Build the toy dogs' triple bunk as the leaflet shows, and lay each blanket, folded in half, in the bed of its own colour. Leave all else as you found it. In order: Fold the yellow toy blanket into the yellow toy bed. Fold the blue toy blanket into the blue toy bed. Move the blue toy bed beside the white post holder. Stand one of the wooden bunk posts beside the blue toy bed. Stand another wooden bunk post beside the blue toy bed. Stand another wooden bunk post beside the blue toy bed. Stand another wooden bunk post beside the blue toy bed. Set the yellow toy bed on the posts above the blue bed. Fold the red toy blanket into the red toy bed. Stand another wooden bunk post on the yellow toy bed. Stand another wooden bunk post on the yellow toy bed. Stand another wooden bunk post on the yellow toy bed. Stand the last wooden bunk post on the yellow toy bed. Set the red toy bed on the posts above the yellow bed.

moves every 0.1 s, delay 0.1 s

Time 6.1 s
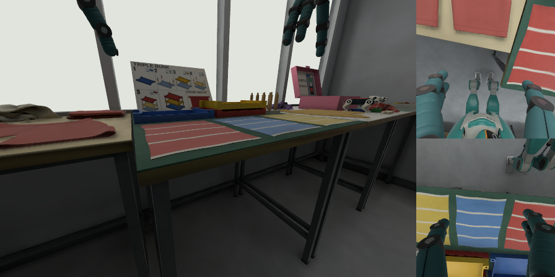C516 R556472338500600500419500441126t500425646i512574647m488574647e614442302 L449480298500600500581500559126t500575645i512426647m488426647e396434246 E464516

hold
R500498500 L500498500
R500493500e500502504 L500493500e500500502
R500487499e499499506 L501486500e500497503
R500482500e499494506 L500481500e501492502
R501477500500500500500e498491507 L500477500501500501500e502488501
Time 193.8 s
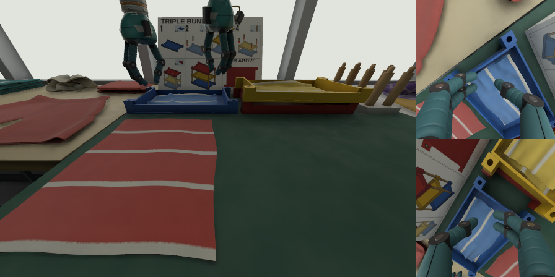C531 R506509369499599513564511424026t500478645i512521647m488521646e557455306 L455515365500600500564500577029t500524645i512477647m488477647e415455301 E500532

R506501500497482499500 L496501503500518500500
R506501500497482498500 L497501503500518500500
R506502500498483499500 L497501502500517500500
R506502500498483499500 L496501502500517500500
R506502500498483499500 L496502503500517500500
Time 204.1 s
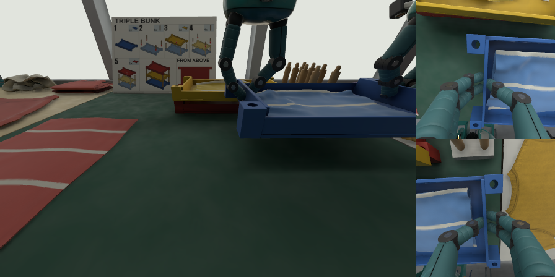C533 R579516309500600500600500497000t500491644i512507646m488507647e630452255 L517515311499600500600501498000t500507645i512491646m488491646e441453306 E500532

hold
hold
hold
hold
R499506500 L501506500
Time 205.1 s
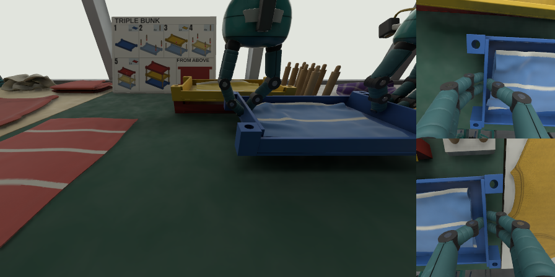C533 R579524309500600500600500497000t500491644i512507646m488507647e630454256 L516523311499600500600501498000t500507645i512491646m488491646e442456307 E500532

R499518500 L500518500
R499515500 L500515500
R499509500 L501509500
hold
hold
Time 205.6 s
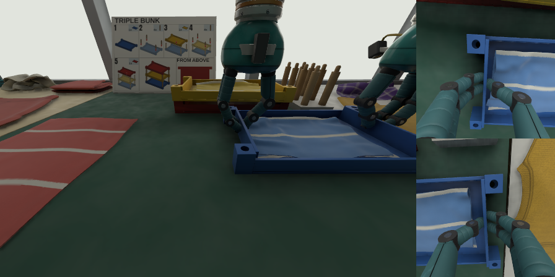C533 R579531309500600500600500497000t500491644i512508646m488507646e630457257 L516530311500600500600500498000t500507645i512491646m488491646e442461307 E500532

hold
Rt500509496i500491497m500492497 Lt500491495i500509496m500509496
Rt500499500i500499500m500499500 Lt500499500i500501500m500501500
Rt500499500i500501500m500501500 Lt500502500i500499500m500499500
Rt500498500i500502500m500502500 Lt500503500i500498500m500498500
Rt500497499i500503499m500503499 L500500499t500504499i500497499m500497499
Rt500492500i500509499m500509499 Lt500508500i500493499m500493499
Ri500510499m500510499 Lt500509501i500491500m500491500
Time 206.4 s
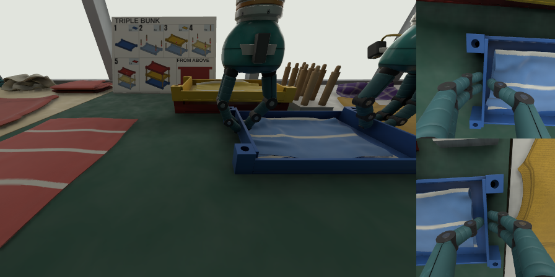C533 R579531309500600500600500497007t500488644i512511647m488511647e630457257 L517530311500600500600500497007t500511645i512487646m488487646e442461307 E500532

Rt500494501i500507500m500507500 Li500494500m500494500
Ri500503500m500503500 Lt500504500i500498500m500498500
hold
hold
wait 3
R500487500 L500487500
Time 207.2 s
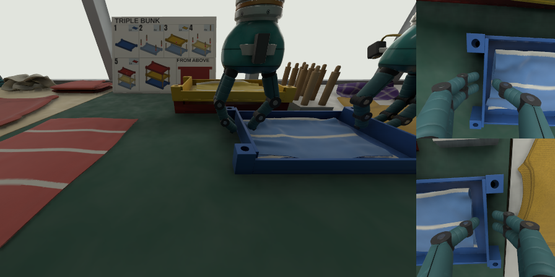C533 R579531309500600500600500497022t500481645i512519646m488519646e630457257 L516530311500600500600500498022t500520645i512481646m488481646e442461307 E500532

R500474500 L500473501
R500470501500503500500 L498469503
R500472502500507500500 L494471507
R501474506500509500500 L486472516
R502476510500511500500 L479472523
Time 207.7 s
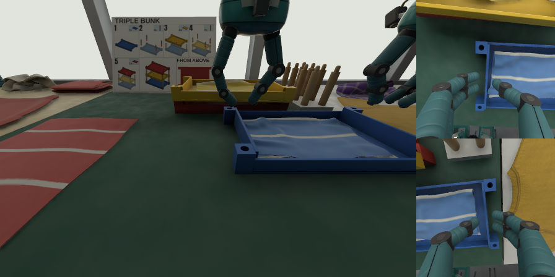C533 R579518310500600500600500490022t500481645i512519646m488519646e630453256 L514517313500600500600500497022t500520645i512481646m488481646e441455307 E500532

R501480511499512500500 L476477526
R501482511499512500500 L476480528
R501484511500511500500 L476482529
R501485512500510500500 L476484529
R501486512500510500500e495495507 L476486529
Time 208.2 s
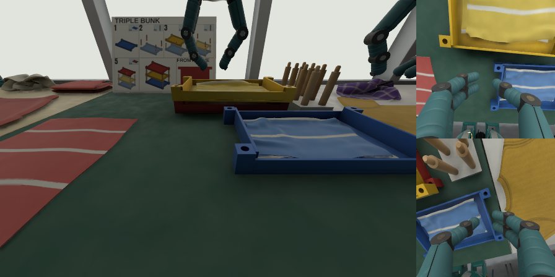C533 R580507316500600500595500469022t500481645i512519646m488519646e628452259 L502504329500600500600500497022t500520645i512481646m488481646e431449305 E500532

R501488512500510500500 L477488529
R502491512500509500500 L476490529
R502493511500509500500 L477493529
R501494511500508500500 L479496527
R501496510500507500500 L481498524
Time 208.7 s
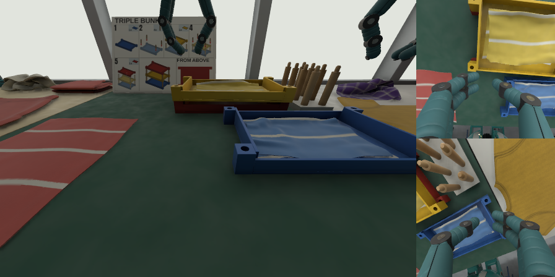C533 R581502323500600500588500452022t500481645i512519646m488519646e626450263 L489499345500600500600500497022t500520645i512481646m488481646e426448304 E500532

R501498506 L489499514
L496500505
L500500500
hold
R500501502501501500500t500495500i500504500m500504500
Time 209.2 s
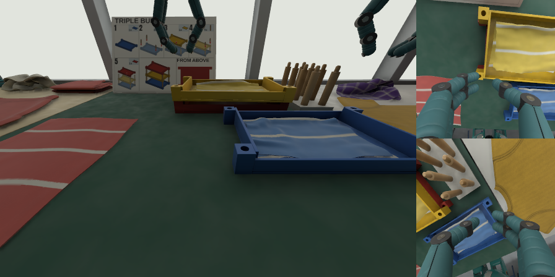C533 R581501325500600500586500448022t500481645i512519646m488519646e625451265 L485499350500600500600500497022t500520645i512481646m488481646e426448305 E500532

R500503513500505500500t500494500i500505500m500505500
R499505525500509500500i500504500
R499506531500511500500t500498500
R499506531500512500500
R499506530500511500500
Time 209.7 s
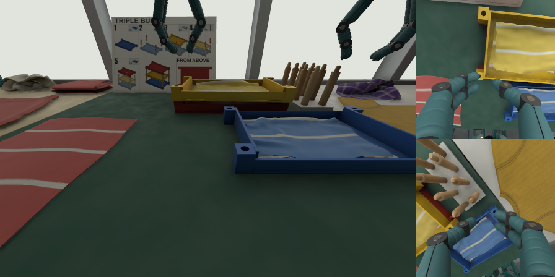C533 R581503336499600500577500437032t500475645i512524646m488524646e621453272 L485499350500600500600500497022t500520645i512481646m488481646e426448304 E500532

R500505528501510499500
R500503517501507499500
hold
R500500500
hold
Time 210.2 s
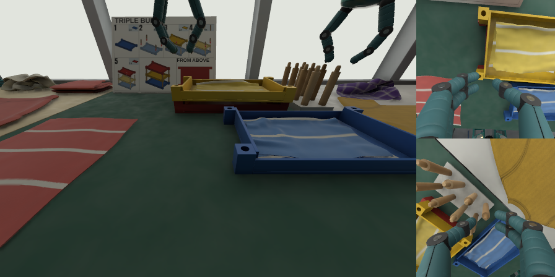C533 R581505345500600500569500427032t500475645i512524646m488524646e615455279 L485498350500600500600500497022t500520645i512481646m488481646e426448304 E500532

R500501500
R500506500
R501512499
R501515499
R501516499
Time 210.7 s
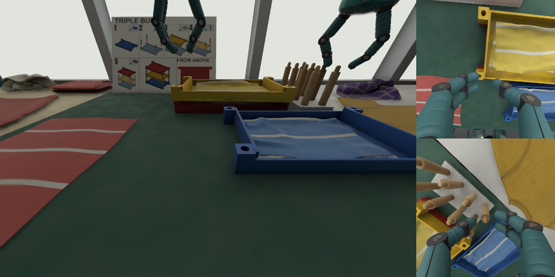C533 R581508345500600500569500428032t500475645i512524646m488524646e615456279 L485499350500600500600500497022t500520645i512481646m488481646e426448304 E500532

R500517499
R500517500
R500516500
R500514500
R500507500
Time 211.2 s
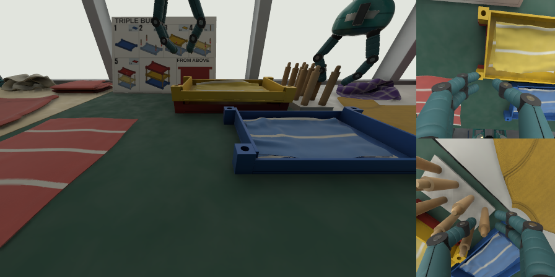C533 R582517345500600500569500428032t500475645i512524646m488524646e616460279 L485499350500600500600500497022t500520645i512481646m488481646e426448304 E500532

R500502500
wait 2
Rt500505500i500495500m500495500
hold
Rt500505500i500495500
Rt500505500i500495500m500495500
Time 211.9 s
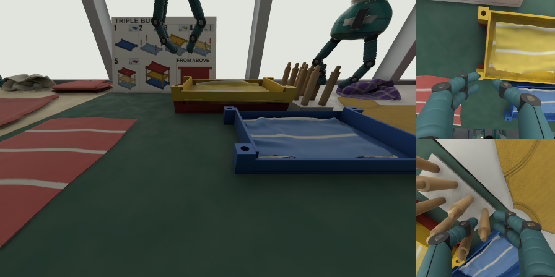C533 R581518345500600500569500428025t500478645i512521647m488521646e616461279 L485499350500600500600500497022t500520645i512481646m488481646e426448304 E500532

Rt500505500i500495500m500495500
Rt500505500i500495500m500495500
Rt500505500i500495500m500495500
Rt500505500i500495500m500495500
Rt500499500i500495500m500500499
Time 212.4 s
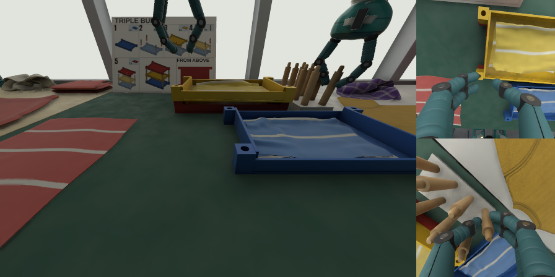C533 R582518345500600500569500428012t500485646i512514647m488515647e616461279 L485499350500600500600500497022t500520645i512481646m488481646e426448304 E500532

Rt500499500i500495500m500500499
Ri500495500
Ri500495500
Rt500506497i500497498m500497499
Rt500515494i500492496m500491497
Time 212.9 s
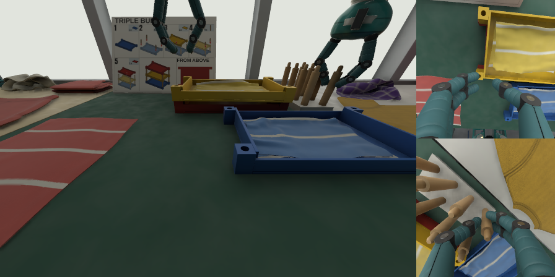C533 R582518345500600500569500428010t500484646i512508647m488515646e616461279 L485499350500600500600500497022t500520645i512481646m488481646e426448304 E500532

Rt500518492i500490494m500488495
Rt500518492i500488495m500485494
Rt500519490i500490495m500480491
Ri500495498m500478491
Rt500518490m500477490
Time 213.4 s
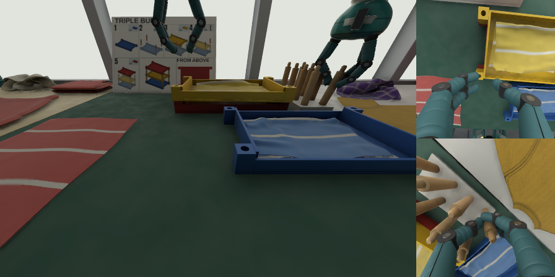C533 R582518345500600500569500428000t500490644i512499643m488516646e616461279 L485499350500600500600500497022t500520645i512481646m488481646e426448305 E500532

Ri500497499
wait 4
Rt500509496i500499500m500488496
Rt500501500i500499500m500499500
Rt500498500i500502500m500501500
Rt500497500i500503500m500502500
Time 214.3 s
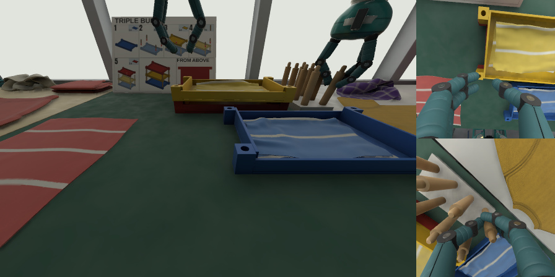C533 R582518345500600500569500428001t500490644i512500643m488517647e616461279 L485499350500600500600500497022t500520645i512481646m488481646e426448305 E500532

Rt500497499i500505500m500503499
Rt500493500i500514501m500506499
Rt500493501i500517503m500506500
Rm500502500
Rt500497501i500508502m500498500
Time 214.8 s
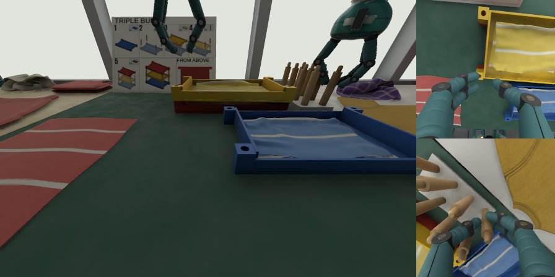C533 R581518345500600500569500428017t500482644i512511644m488523646e616461279 L485499350500600500600500497022t500520645i512481646m488481646e426448304 E500532

Ri500504501m500496500
Rt500499500
Rt500499500
R500500501
R499500501
R498500502
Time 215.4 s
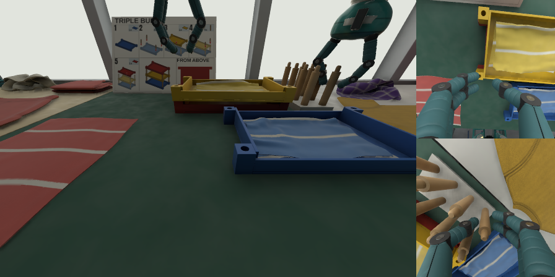C533 R582518345500600500569500428023t500479645i512519646m488520646e616461279 L485499350500600500600500497022t500520645i512481646m488481646e426448304 E500532

R498500502
hold
hold
Rt500504500i500497500m500496500
Ri500496500
Rt500505500i500496500m500496500
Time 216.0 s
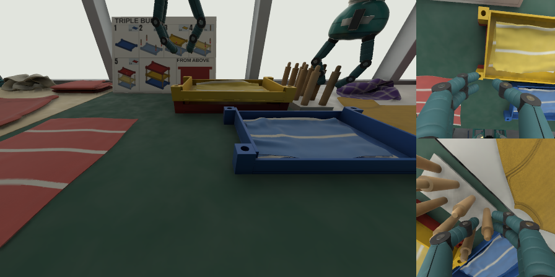C533 R581518346500600500569500428020t500481645i512518646m488518646e615461279 L485499350500600500600500497022t500520645i512481646m488481646e426448305 E500532

Rt500504500i500496500m500496500
Rt500504500i500496500m500496500
Rt500502500i500499500m500498500
Rt500510496i500493497m500493497
Rt500515493i500490496m500488495
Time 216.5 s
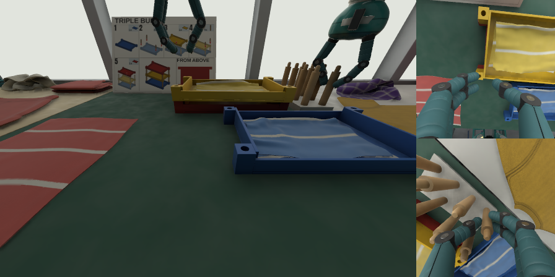C533 R581518346500600500569500428011t500486645i512513646m488514647e615461279 L485499350500600500600500497022t500520645i512481646m488481646e426448304 E500532

Rt500510495i500493497m500491496
Rt500510495m500490496
Rt500512494i500493497m500488495
hold
Rt500513494i500492497m500487495
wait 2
R500487500
R500474499
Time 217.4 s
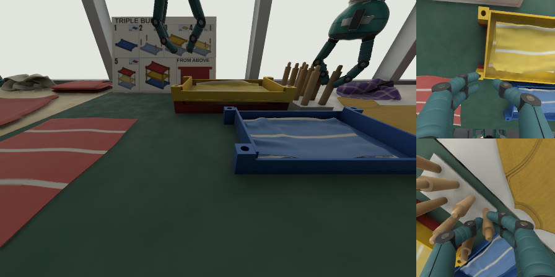C533 R581518346500600500569500428006t500488644i512510645m488514646e615461279 L485499350500600500600500497022t500520645i512481646m488481646e426448304 E500532

R500470493e503484495
R498473486
R492480478
R485487473
R477492468t500514494m500486494
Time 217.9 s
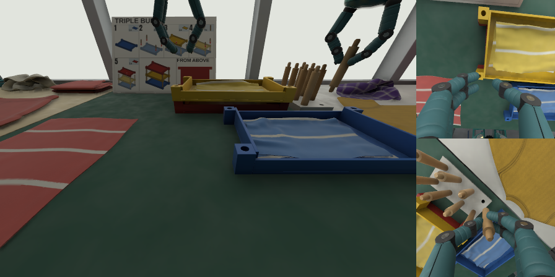C533 R579505340500600501569500428006t500488644i512510645m488514646e617454276 L485499350500600500600500497022t500520645i512481646m488481646e426448304 E500532

R469494466t500513495m500486495
R467497468t500513494m500486494
R467499470t500515492i500491496m500484493
R465500473t500517492i500489496m500483493
R463500475t500517491m500482492
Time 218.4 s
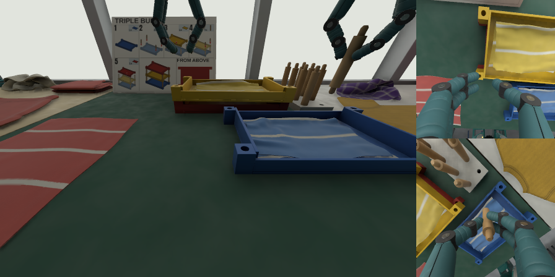C533 R563502323501600501569500427006t500489644i512510645m488514646e619452274 L485499350500600500600500497022t500520645i512481646m488481646e426448305 E500532

R462500477t500512495i500493498m500486495e487498514
R460501477t500511495i500495498m500487495e483498517
R460501477t500510496e480499519
R460502478i500496498e478500520
R462502479t500510496m500488495
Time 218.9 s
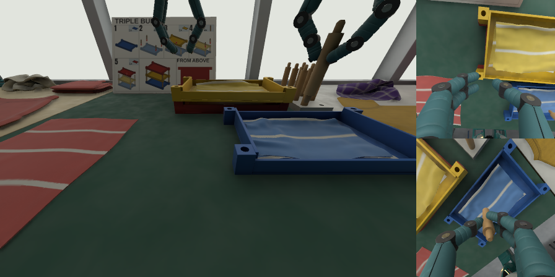C533 R542503310501600501569500427006t500489644i512509645m488514646e611452283 L485499350500600500600500497022t500520645i512481646m488481646e426448304 E500532

R464501479
R466502478t500509496i500497499 L500500500
R468503478499500500500
R471506478
R473509478498500499500
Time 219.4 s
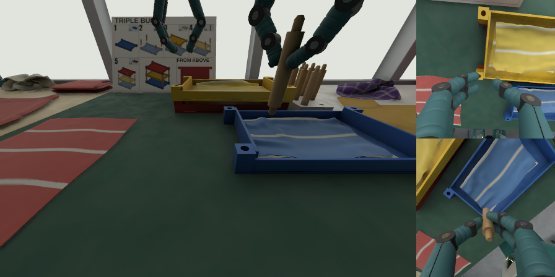C532 R522500298501600500570499428006t500488644i512509645m488514646e596449295 L485495350500600500600500499022t500520645i512481646m488481646e426445303 E500532

R475511480498500498500
R478510482
R488506489
hold
hold
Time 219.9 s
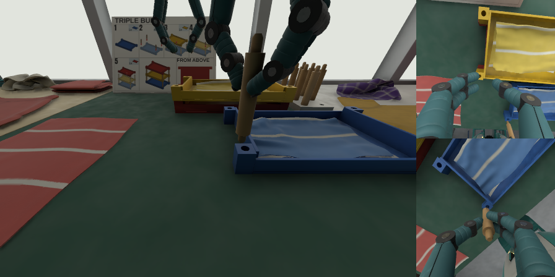C532 R511505288503600498570496429006t500488644i512509645m488514646e582451301 L485495350500600500600500499022t500520645i512481646m488481646e427445303 E500532

R500500500
R500501500
R502501500
R504502500
R504503500499500500500
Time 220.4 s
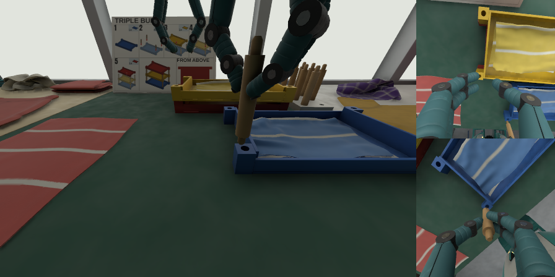C532 R511505288503600498570496429006t500488644i512509645m488514646e583451301 L485495350500600500600500499022t500520645i512481646m488481646e426445303 E500532

R503504501
R501505501
R500505500
R500505500
R500506500
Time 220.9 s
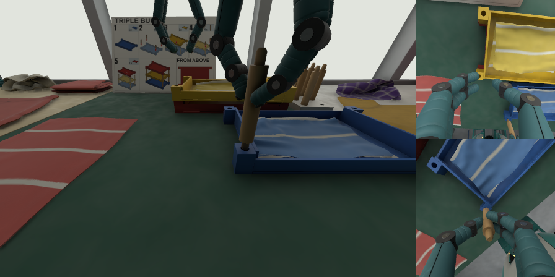C532 R512508288503600497570496429006t500488644i512509645m488514646e584453301 L485495350500600500600500499022t500520645i512481646m488481646e426445303 E500532

R500506500
R500506500
R500505500
R500504500500500501500
hold
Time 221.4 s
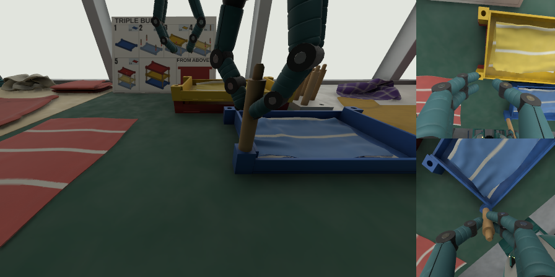C532 R512511288503600497570496429006t500488644i512509645m488514646e584455301 L485495350500600500600500499022t500520645i512481646m488481646e426445303 E500532

Rt500510496i500496499m500487495
Rt500512495i500494498m500486494
Rt500514494i500493497m500484493
hold
R500503500
R500504500
R500505500
R500506500
hold
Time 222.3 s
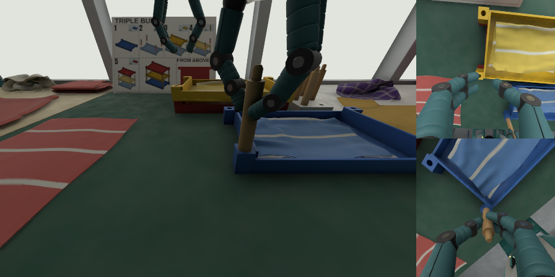C533 R512515288502600497569497428005t500489644i512508644m488513646e584458299 L485498350500600500600500497022t500520645i512481646m488481646e426448305 E500532

hold
Rt500515493i500494498m500483493
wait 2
R501502500
R501499500e500494499
R500497500e499495500
R500496500t500513495i500496499m500484494e499497500 Le500497499
R500497500t500509496i500499500m500487495
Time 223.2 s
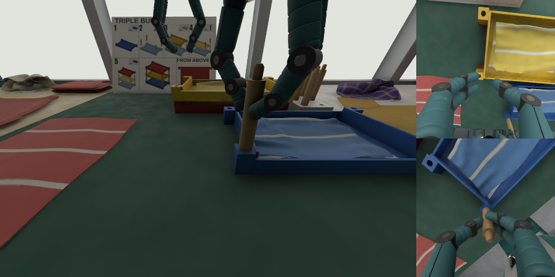C533 R512514288502600497569496428005t500489644i512508644m488513646e584457299 L485498350500600500600500497022t500520645i512481646m488481646e426448304 E500532

hold
Rt500509496m500488495
R500500500t500508497
R500499500i500499500
R501497500
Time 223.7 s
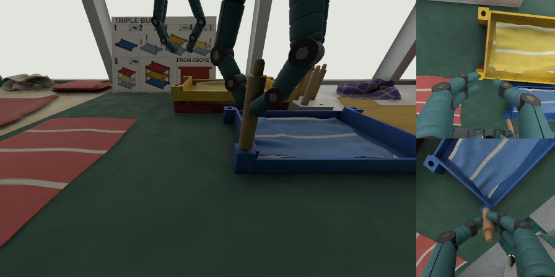C532 R512510288502600497570496429006t500488645i512508645m488514646e585453300 L485495350500600500600500499022t500520645i512481646m488481646e426444303 E500532

R501494500t500508497
R500493500t500507497i500500499m500489496
R500495500i500501500
R500500500
R500505500
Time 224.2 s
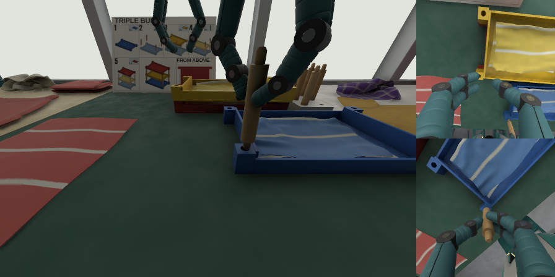C532 R512507288502600497570496429006t500488645i512509645m488514646e585452300 L485495350500600500600500499022t500520645i512481646m488481646e426444303 E500532

R500509500i500499500
R500509500i500499500
R500508500
R500507500
R500507500
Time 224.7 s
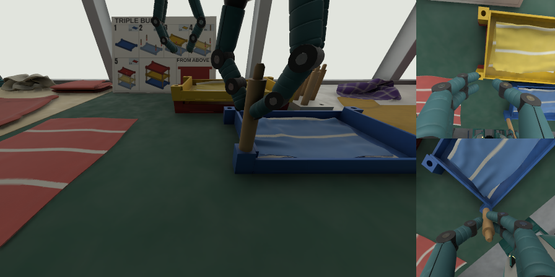C532 R512511288502600497570496429006t500488645i512509645m488514646e585454300 L485495350500600500600500499022t500520645i512481646m488481646e426444303 E500532

R500509500t500508497i500498499m500488496
R500508500t500510496i500495498m500487495
R501507500t500512495i500493497m500487495
hold
hold
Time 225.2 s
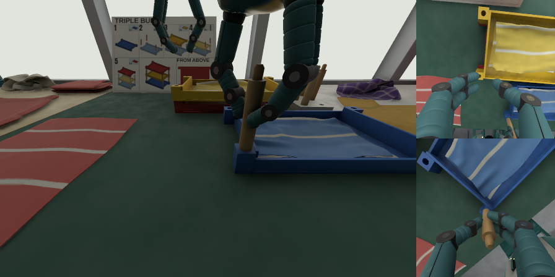C532 R512514289502600497570496429006t500488645i512510646m488513646e585456301 L485495350500600500600500499022t500520645i512481646m488481646e426444303 E500532

Rm500487495
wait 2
R500502500t500507498i500496499m500493498
R500500500t500501500i500499500m500499500
Rt500499500i500502500m500501500
Rt500497500i500503500m500503500
Rt500496500i500504500m500503500
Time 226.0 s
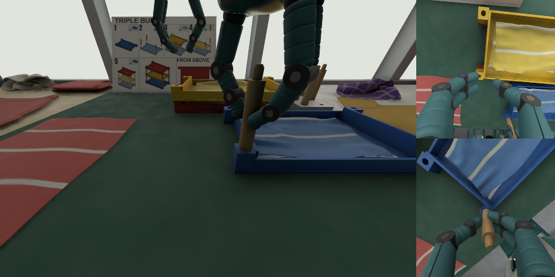C532 R512514289502600497570496429009t500486645i512511646m488514646e585456301 L485495350500600500600500499022t500520645i512481646m488481646e426444303 E500532

Rt500491500i500509500m500508500
Rt500491500i500510500m500509500
Rt500493500i500508501m500506501
Ri500505501
R500497500m500501500
